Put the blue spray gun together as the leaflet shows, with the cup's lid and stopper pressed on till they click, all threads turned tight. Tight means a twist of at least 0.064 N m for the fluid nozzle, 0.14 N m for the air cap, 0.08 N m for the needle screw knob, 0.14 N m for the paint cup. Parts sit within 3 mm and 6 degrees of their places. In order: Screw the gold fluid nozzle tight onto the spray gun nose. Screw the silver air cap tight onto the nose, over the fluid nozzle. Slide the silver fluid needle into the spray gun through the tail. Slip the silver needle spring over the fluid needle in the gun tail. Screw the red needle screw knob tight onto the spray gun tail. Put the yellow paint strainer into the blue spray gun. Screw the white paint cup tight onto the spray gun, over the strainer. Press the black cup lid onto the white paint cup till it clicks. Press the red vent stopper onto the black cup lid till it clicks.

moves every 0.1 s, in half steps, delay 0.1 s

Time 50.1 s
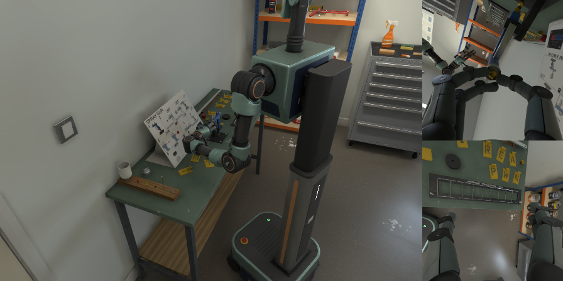C535 R576679674480586546528460587126t500425646i512574647m488574647e650664613 L497703590545500589417538542004t500515631i512486633m488502626e524685482

Lt500508500i500492499m500482503
Lt500505499i500495498m500482503
Li500498498m500485503
Lt500499499
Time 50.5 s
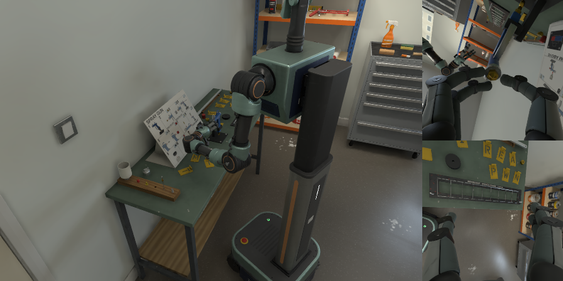C535 R576679674480586546528460587126t500425646i512574647m488574647e650664613 L497703590545500589418540541021t500522630i512480632m488489628e524685482

L500498497498500494500
L499500498485500462500m500498501
L497502500469500426500
L497502500459500406500
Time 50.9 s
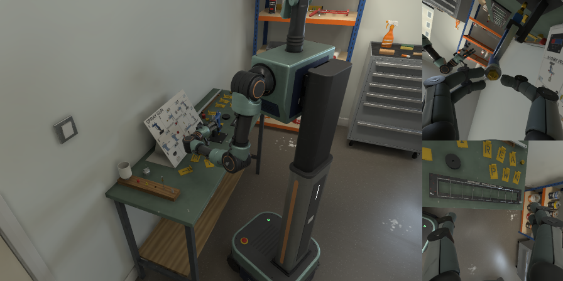C535 R576679674480586546528460587126t500425646i512574647m488574647e650664613 L497703590545499589422549539023t500521629i512480631m488481630e524685482

L497502500457500403500
L499502498457500403500
L499502498458500405500
L500504497459500403500
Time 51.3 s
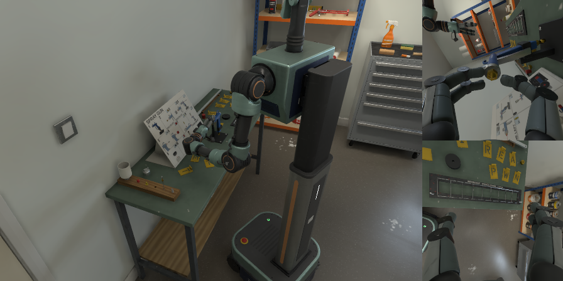C535 R576679674480586546528460587126t500425646i512574647m488574647e650664613 L496704591543497590474595516024t500521629i512480631m488481631e524685482

L503504498458500405500
L503504498458500405500
L503502498457500403500
L502502496458500402500
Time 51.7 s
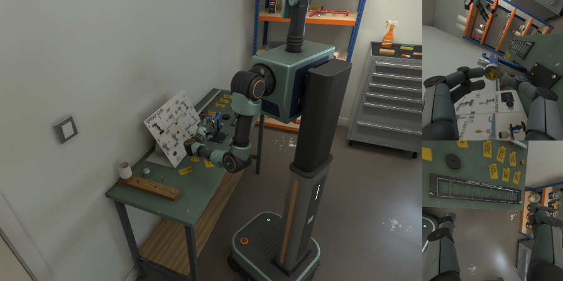C535 R576679674480586546528460587126t500425646i512574647m488574647e650664613 L496705591541496591541590485024t500521629i512480631m488481631e525685482

L505502496458500405500
L505502496457500403500
L505500496457500403500
L504498495459500403500
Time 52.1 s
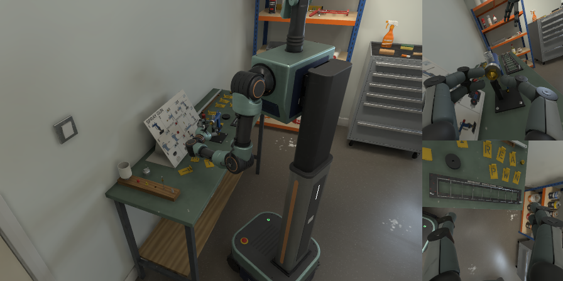C535 R576679674480586546528460587126t500425646i512574647m488574647e650664613 L497706591538498592587534465024t500521629i512480631m488481631e527685481

L506498495459500403500
L506498495457500403500
L505496496458502405500
L504494495459502403500
